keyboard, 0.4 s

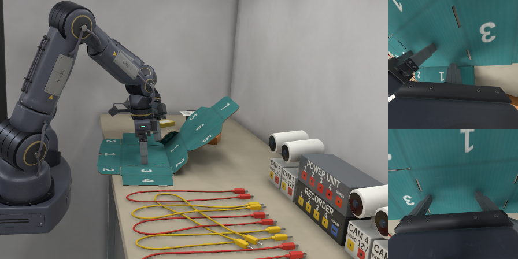R -131 451 1389, 9 100 1, -14 0 99, 109. L -96 427 1505, 25 87 -43, 35 33 87, 0. Base. Camera 466, 2 25 97, 100 -7 0

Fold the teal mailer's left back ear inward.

L> a72 r15 s11 i10 e21 l5
